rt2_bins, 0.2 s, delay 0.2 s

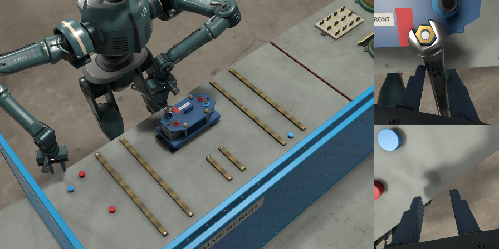R 246 -486 853, 0 0 -100, -45 -89 0, 35. L 302 -20 949, -2 -13 -99, -24 -96 13, 29. Base. Camera 1288 -702 2364, -47 39 -80, 64 76 0

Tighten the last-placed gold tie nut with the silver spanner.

0 128 128 128 128 128 128 173 128 127 128 128 128 128 255 128 128 128
